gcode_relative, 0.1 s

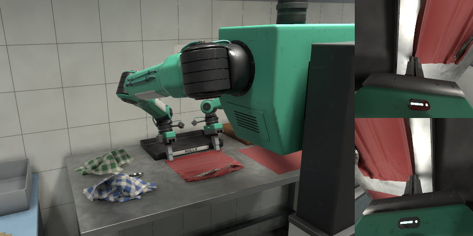R 608 -182 21, -35 2 -94, 94 -6 -35, 2. L 627 67 20, -34 3 -94, -94 6 34, 2. Base. Camera -508 642 567, 85 -46 -27, -48 -87 -3

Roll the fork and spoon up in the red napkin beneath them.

T1 G91 G1 X0.0 Y0.0 Z0.0 A0.0 B0.0 C0.0 S3.7
T2 G91 G1 X0.0 Y0.0 Z0.0 A-0.1 B-0.2 C0.0 S3.3
